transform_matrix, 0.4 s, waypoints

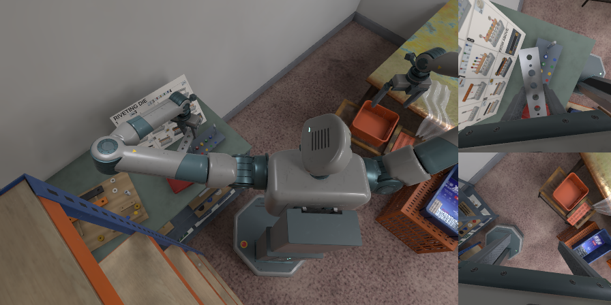R 452 -414 314, 0 0 -100, 0 -100 0, 128. L 359 489 176, 1 0 -100, -31 -95 0, 46. Base. Camera -231 247 1253, 42 4 -91, 4 -100 -3
right matrix: 1.000 -0.001 -0.001 0.452 -0.001 -1.000 0.000 -0.414 -0.001 0.000 -1.000 0.314; gripper: 0.128
left matrix: 0.950 -0.313 0.007 0.359 -0.313 -0.950 0.000 0.489 0.007 -0.003 -1.000 0.176; gripper: 0.046
base: 0.000 0.000 0.000

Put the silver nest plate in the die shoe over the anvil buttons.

right matrix: 1.000 -0.001 -0.002 0.452 -0.001 -1.000 0.001 -0.414 -0.002 -0.001 -1.000 0.314
left matrix: 0.743 -0.669 0.008 0.387 -0.669 -0.744 -0.003 0.446 0.008 -0.003 -1.000 0.161; gripper: 0.036
